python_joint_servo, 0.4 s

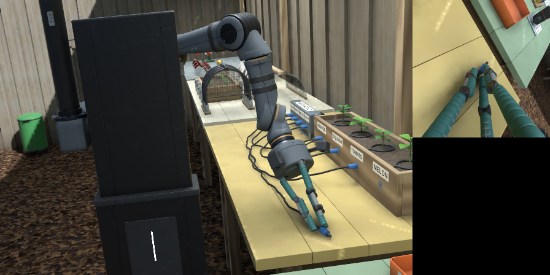R joints 31 105 72 96 47 -41 91, -273 -391 21, -69 -19 -70, -68 -18 72, 18. Torso joints 792. Base. Camera -1218 -91 526, 96 -6 -28, -9 -99 -9
arm.servo_j([0.538, 1.834, 1.249, 1.679, 0.828, -0.717, 1.583])
arm.gripper.move(0.018)
torso.move(0.792)
base.move(0.000, 0.000, 0.000)

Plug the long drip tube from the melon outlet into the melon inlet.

arm.servo_j([0.553, 1.823, 1.253, 1.670, 0.828, -0.704, 1.571])
arm.gripper.move(0.000)
